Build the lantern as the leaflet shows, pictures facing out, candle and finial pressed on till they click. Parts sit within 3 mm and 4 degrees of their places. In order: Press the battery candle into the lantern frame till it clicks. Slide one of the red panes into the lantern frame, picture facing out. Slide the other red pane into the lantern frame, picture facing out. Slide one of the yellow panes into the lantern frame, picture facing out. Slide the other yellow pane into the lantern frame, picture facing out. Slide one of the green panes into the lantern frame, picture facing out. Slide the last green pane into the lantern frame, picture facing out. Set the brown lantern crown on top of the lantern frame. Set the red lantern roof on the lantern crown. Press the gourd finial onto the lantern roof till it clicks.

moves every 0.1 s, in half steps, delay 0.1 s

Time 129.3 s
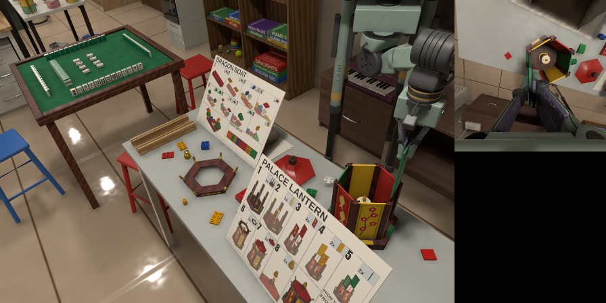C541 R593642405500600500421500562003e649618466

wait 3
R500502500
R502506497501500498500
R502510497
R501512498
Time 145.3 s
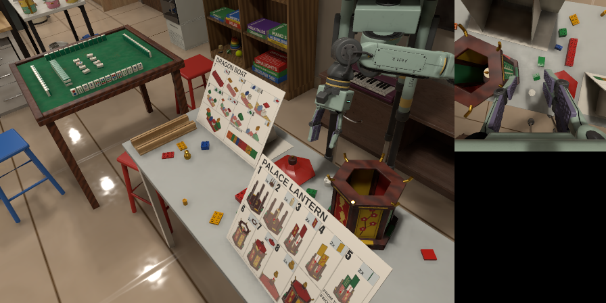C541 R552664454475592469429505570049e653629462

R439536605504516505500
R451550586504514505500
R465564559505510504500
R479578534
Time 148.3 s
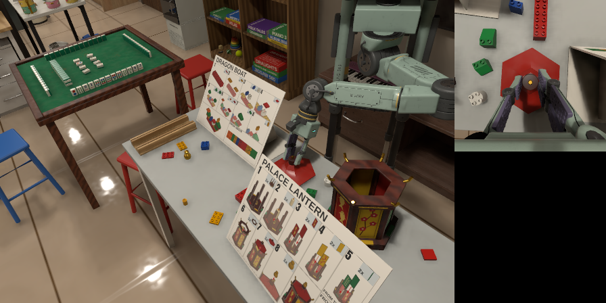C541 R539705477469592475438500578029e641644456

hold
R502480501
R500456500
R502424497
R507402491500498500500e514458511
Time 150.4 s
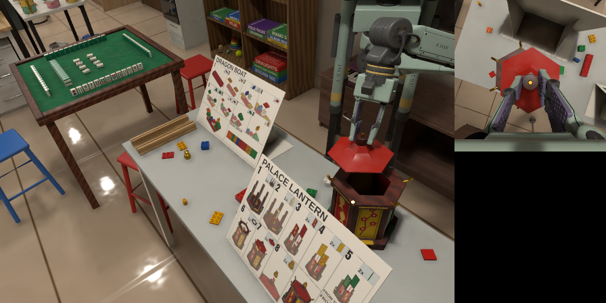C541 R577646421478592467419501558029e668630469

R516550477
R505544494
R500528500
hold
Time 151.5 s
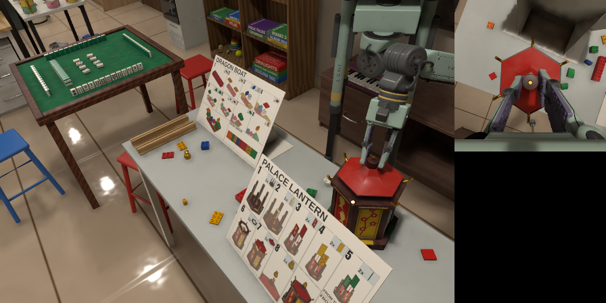C541 R580656416477592467418500557029e671636469

R498510499
R498510499
R500510500
R502510501
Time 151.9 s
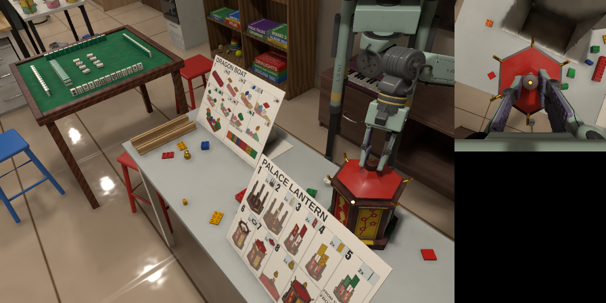C541 R580659416478592468417500557029e670637469

R502510501
R500510500
hold
hold
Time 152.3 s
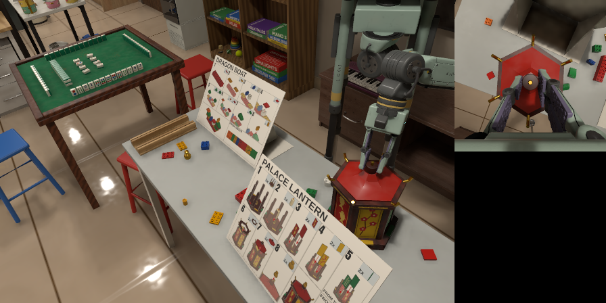C541 R580661416478592468417500556029e671638469

R499500502500500500517
hold
hold
hold
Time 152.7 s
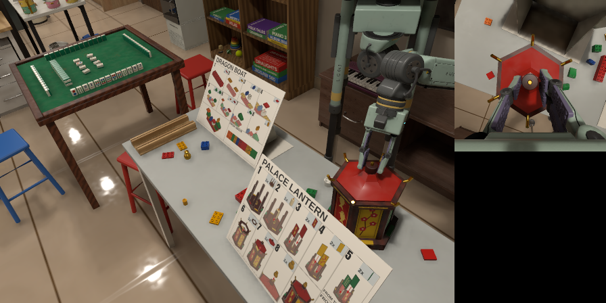C541 R580661416478592468417500557042e671638469

hold
hold
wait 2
R500480500e494494498
R500458500e490486497
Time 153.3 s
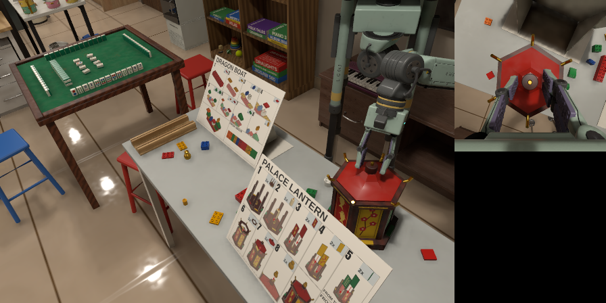C541 R580659416478592468417500556046e670637469

R496438505500502500500
R490430513
R471454534500506497500
R451486556500510497500
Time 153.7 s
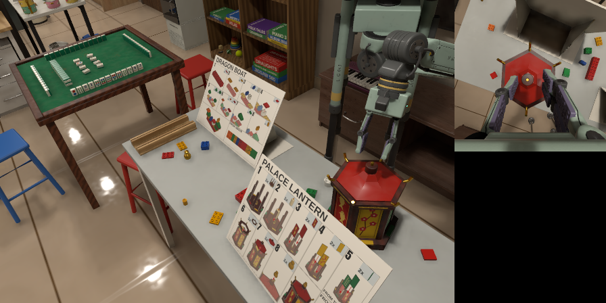C541 R577647420478592469419500558046e666630468

R433512577498512499500
R422522591497514498500
R418526593497516498500
R412528594498518499500
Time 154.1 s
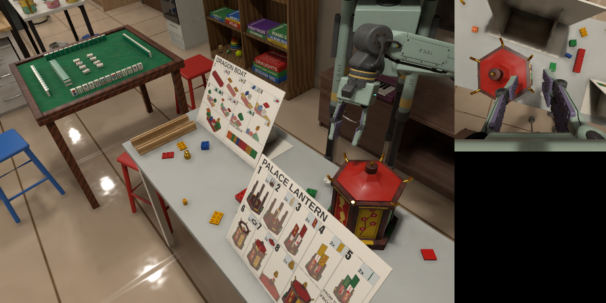C541 R561651438476592469425503566046e659628466

R409530591500518500500e436496475
R409530588502516501500e426498475
R407528584502516501500
R405528580502518501500
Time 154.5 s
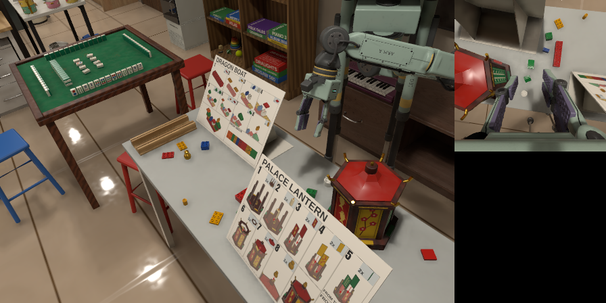C541 R541657457473592472434503575046e644626461

R399528578502518504500
R398528576502518504500
R395528573502518504500
R392528571504518505500e396512497
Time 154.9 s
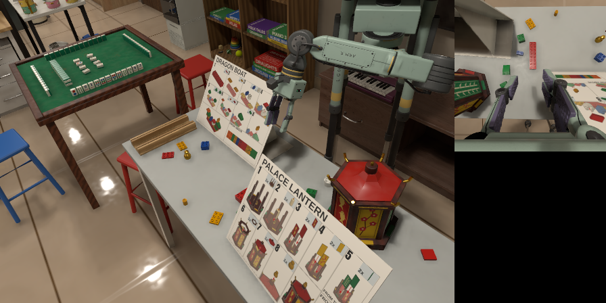C541 R519663474468592477444502583046e622624459

R393528566504518505500e396518503
R391530565504518505500
R391528559501516506500
R389526555499516504500
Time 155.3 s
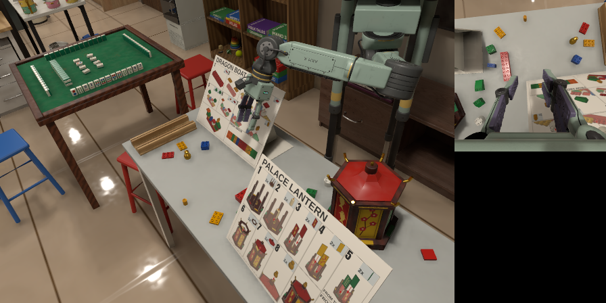C541 R496669488463591483455499589046e600627461

R388526550500516503500
R387528544500516500500
R387528539500516500500
R385526534500516500500
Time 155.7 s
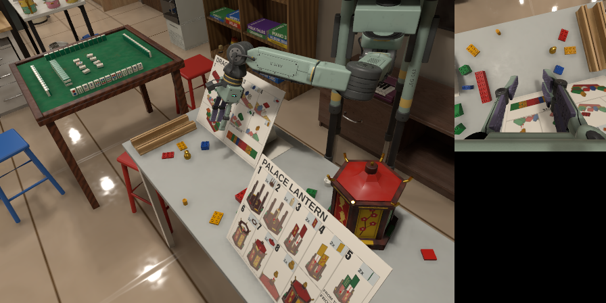C541 R471675498462592488466499594046e577631470

R384526532499516502500
R387526531497516500500
R401528527497512500500
R417532522500510500500
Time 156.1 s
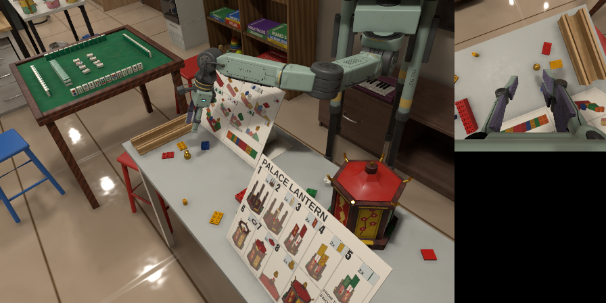C541 R448681506462592491477500597046e557636485

R447538510499508502500
R476538502
R492526497
hold
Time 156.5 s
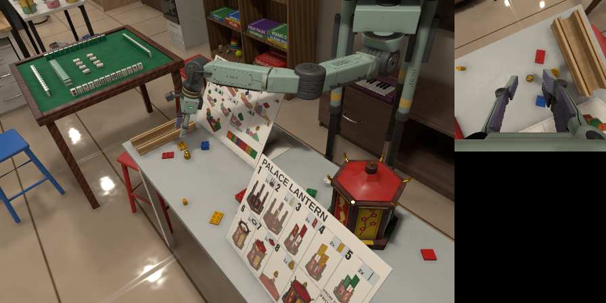C541 R440688507462592492480500598046e551641491

hold
hold
R501500498
hold
hold
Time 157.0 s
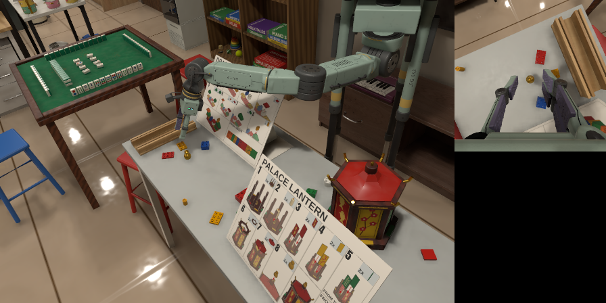C541 R441688507461592492480500598046e552641490

hold
Re500484503
Re505460506
Re504450511
Re502454514
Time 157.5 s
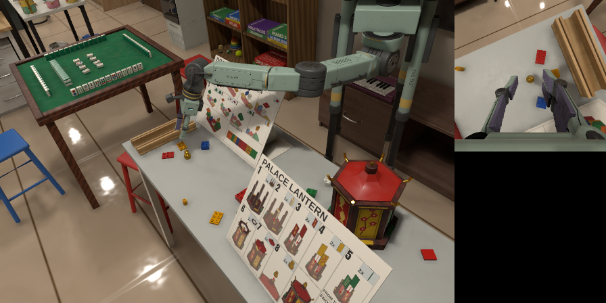C541 R441688507461592492480500598046e552634492

R500500500e505454516
Re502454520
Re500458523
Re500464523
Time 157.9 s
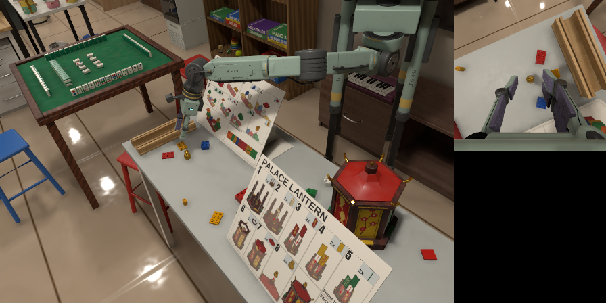C541 R441688507461592492480500598046e553625496

hold
hold
hold
R500516500
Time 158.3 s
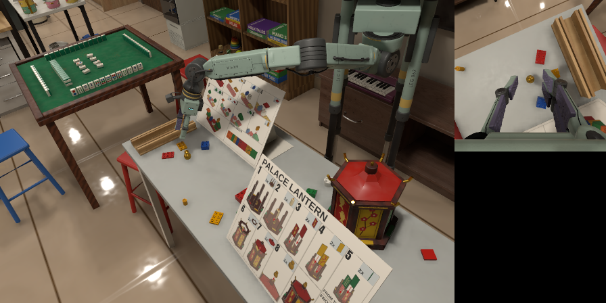C541 R441688507461592492480500598046e553622497

R500534500e497524488
R501550498e497530485
R501558498
R502550501
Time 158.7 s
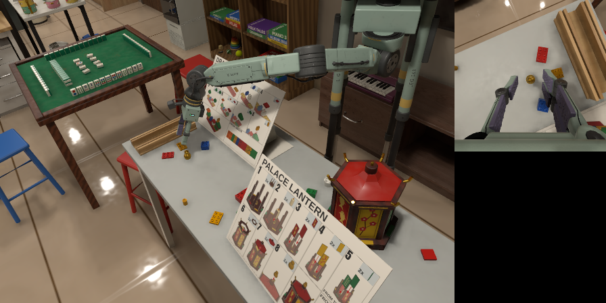C541 R441698507462592492480500598046e552628495

R500540503
R500524500
hold
hold
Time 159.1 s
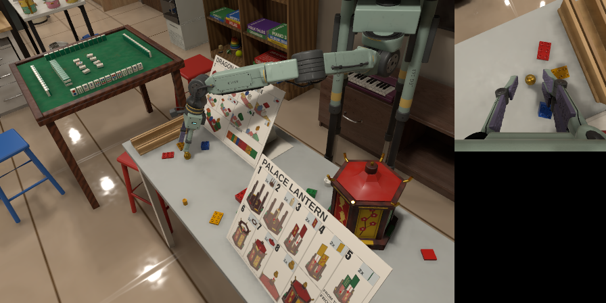C541 R441703507461592492480500598046e551630495

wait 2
R502512501
R502528501501500498492
R500542500
R500548500
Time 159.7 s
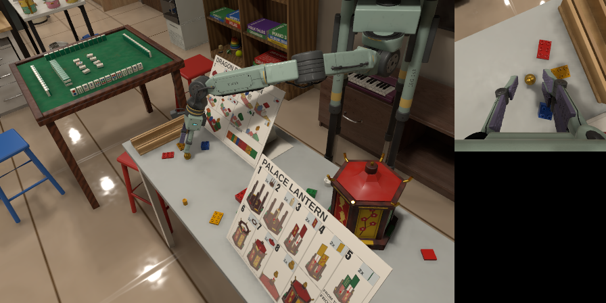C541 R441707507462592493480500598041e551633495

R500544500
R500534500
R500518500
hold
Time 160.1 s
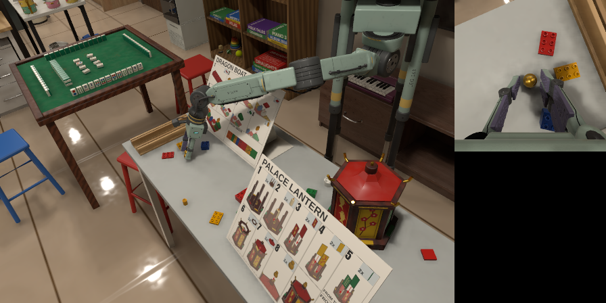C541 R441716507462592493480500598038e550636495

R500500500
R500500500500500500462
hold
hold
hold
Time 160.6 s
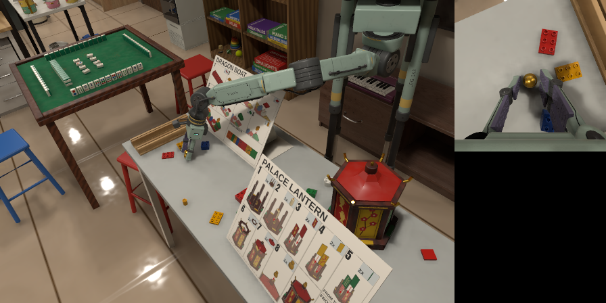C541 R441716507462592493480500598029e550636495

hold
hold
hold
hold
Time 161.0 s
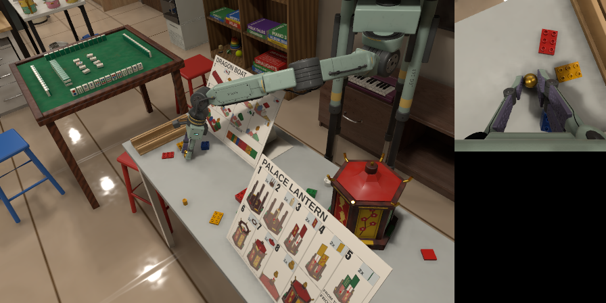C541 R441716507462592493480500598026e550636495

R500480500
R501456498
R511432493500498500500
R524420486502496501500
R550428468500490503500e552450456
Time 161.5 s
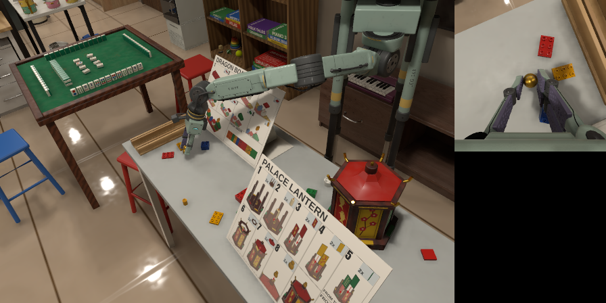C541 R442705506462592492479500598026e554628493

R578446449500484503500e574472428
R595454437502480501500e590496410
R601456432502478501500e595506414
R602456430502476501500e600508423
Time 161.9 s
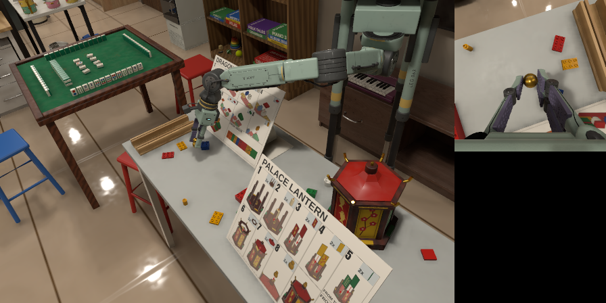C541 R459693495461591488468499595026e572625476

R604458431502478501500e601516432
R601458432502478501500e600502446
R601458432503478500500e600500456
R604456431503478500500e599504463
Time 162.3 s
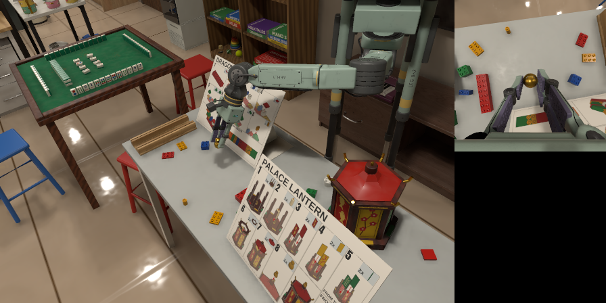C541 R481683481461590482453497588026e594625463

R605460430501476498500e601496474
R605458430501476498500e599484486
R606456433502478497500e593506484
R604456431501476496500e588512487
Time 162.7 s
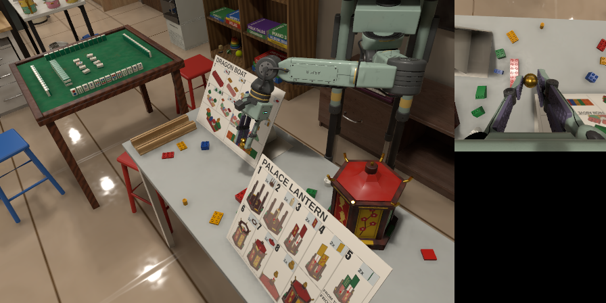C541 R504674466464590477439496579026e616625459

R604458429501476496500
R604458431501478496500
R606456433501476498500
R604458431501476498500
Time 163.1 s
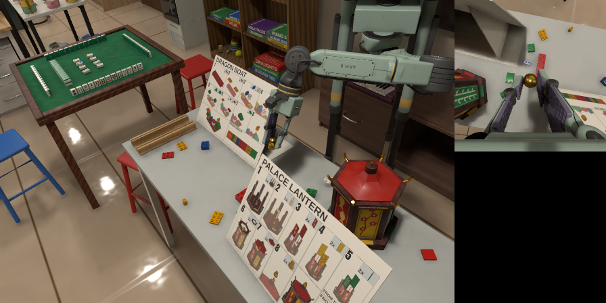C541 R526665452470591472426497568026e636624460

R602458430501478496500
R600458433501478496500
R597460436500478497500
R599460435500478497500
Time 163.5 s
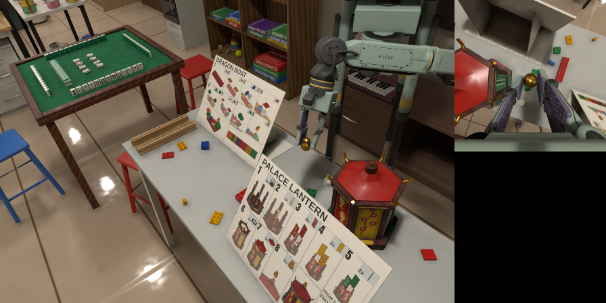C541 R548655438476592468416498554026e652621465

R599458435501478496500e553496523
R595460437501478498500
R592464440500478497500
R576474450500482497500
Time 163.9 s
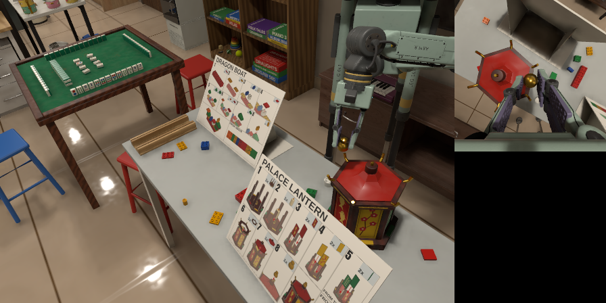C541 R569647424483592465408498540026e662620470

R561486461500486497500
R537510475498492499500
R517528488498496499500
R504524498
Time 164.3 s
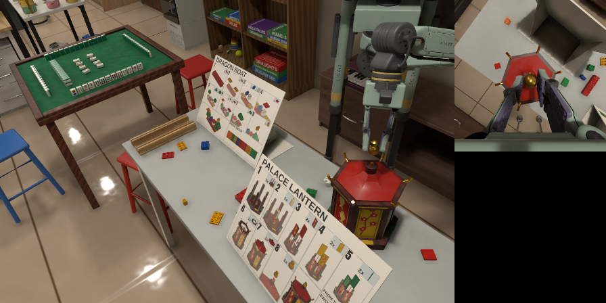C541 R580646417487592463405500532026e667621472

R500508500
hold
hold
hold
R500500500
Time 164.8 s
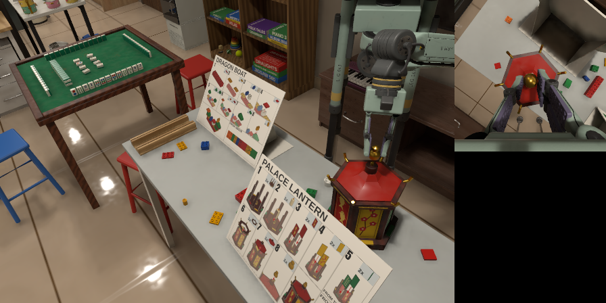C541 R580648417488592463405500532026e667621472

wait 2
R500502500
R501506498
R500510497500500503500
R498512499
R500512500
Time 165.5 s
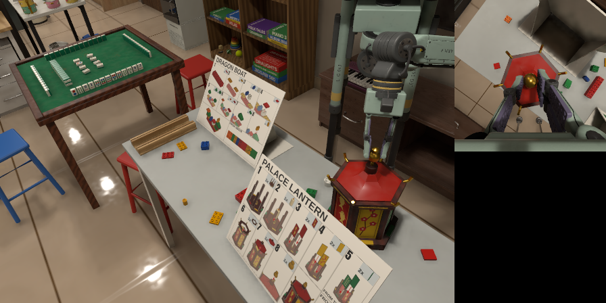C541 R580650416486592463405499532026e667623472

R502510501
R502510501
R500512500
R500512500
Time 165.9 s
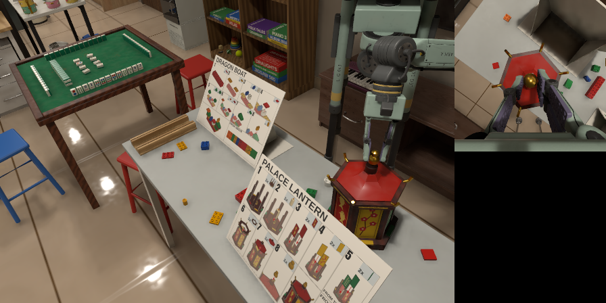C541 R580653416487592463405499532026e668624472

hold
R500502500
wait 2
R500506500
R500510500
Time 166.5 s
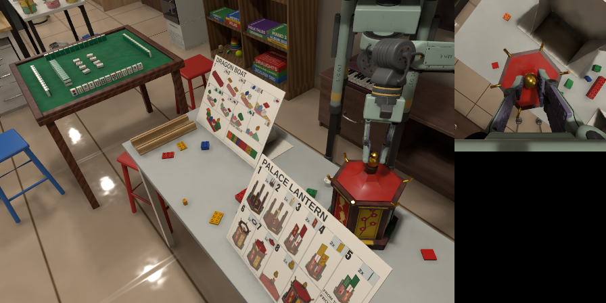C541 R580654416486592463405499532026e668624472

R500512500
R500514500
R500518500
R500522500
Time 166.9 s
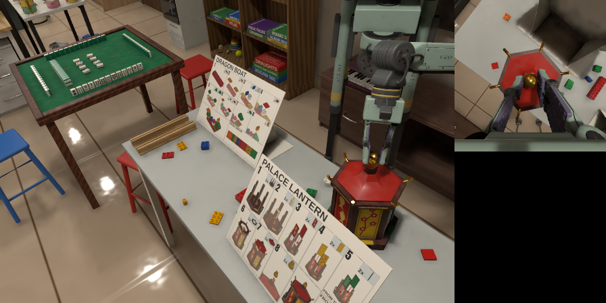C541 R580655416486592462405499532026e669625472

R498524499
hold
hold
R500514500
R500508500
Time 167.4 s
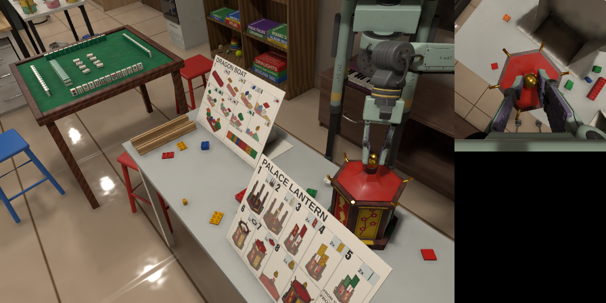C541 R580655417486591462405498532026e669625472

R500502500
R500498500
hold
R500498500
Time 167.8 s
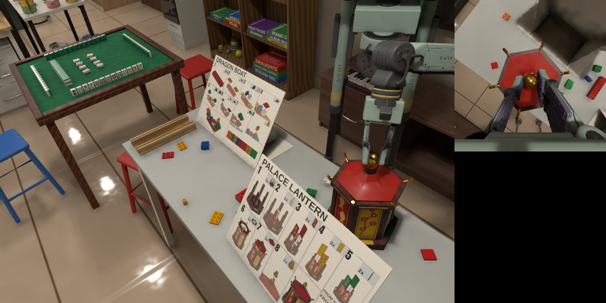C541 R580655416486592463405499532026e669625472

hold
hold
R500498500
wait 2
R500500500
R500502500500500500518
hold
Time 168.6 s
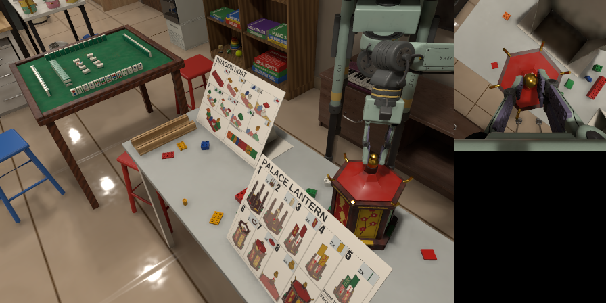C541 R580655416486592463405499532026e669625472

hold
hold
hold
hold
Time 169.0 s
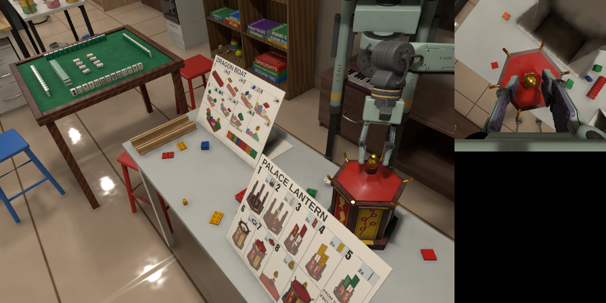C541 R580655416486592463405499532044e669625472

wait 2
R500482500
R500460500
R500434500
R500422503500500500509
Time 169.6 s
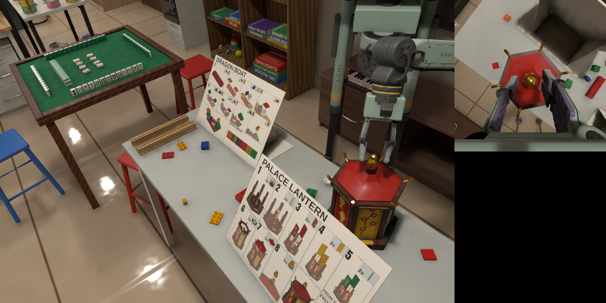C541 R580649416486592464405499532044e667621472

R505432519
R512454537498500499522
R520472553e522490520
R522482563500498500522
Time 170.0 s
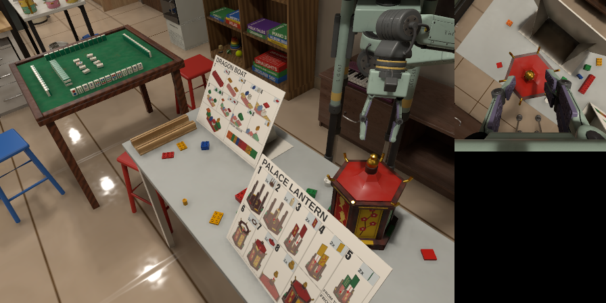C541 R582636422487592463405499532063e668616476

R523488566
R521488564501500498519
R518490555
R515492542
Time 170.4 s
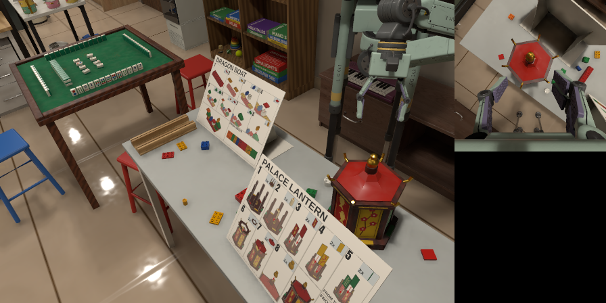C541 R586633436487592462405500532090e674614481

R509496525
hold
hold
hold
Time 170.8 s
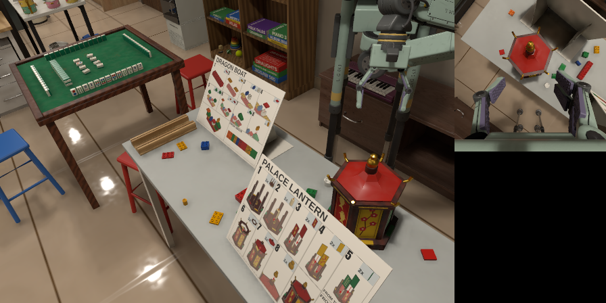C541 R588632440487592463405500532090e676614483

hold
hold
hold
hold
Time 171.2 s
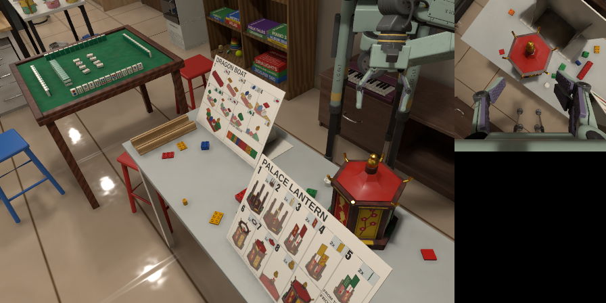C541 R588632440487592463405500532090e676614483

hold
hold
hold
hold
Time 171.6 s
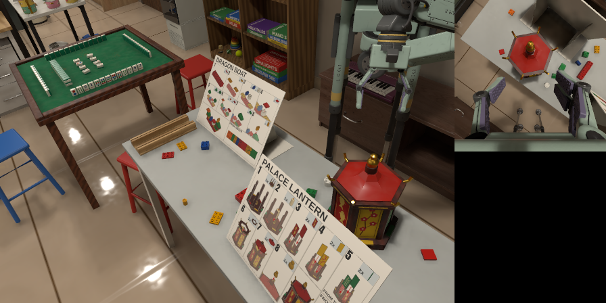C541 R588632440487592463405500532090e675614483

done
